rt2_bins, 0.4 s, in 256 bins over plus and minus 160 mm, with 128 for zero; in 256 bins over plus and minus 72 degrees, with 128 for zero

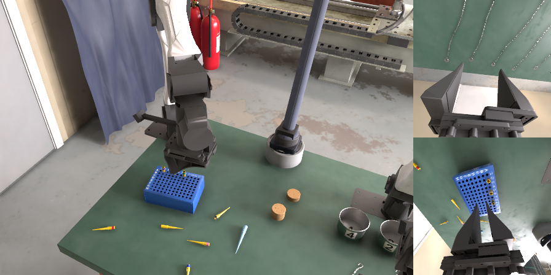R 250 -194 90, 4 2 -100, -99 -12 -5, 17. L 398 296 120, -2 2 -100, 4 100 2, 75. Camera 767 165 730, -67 -35 -66, -46 89 0

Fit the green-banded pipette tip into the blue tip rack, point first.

0 124 130 127 127 129 130 196 128 128 128 128 128 128 0
